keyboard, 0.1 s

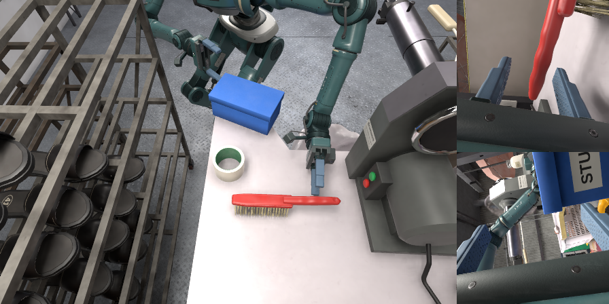R -63 614 753, 67 0 -75, -1 100 -1, 110. L 207 651 300, -16 10 -98, 7 99 9, 52. Camera 730, -4 84 54, 100 4 0

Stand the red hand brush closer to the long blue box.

L> a1 f3 s7
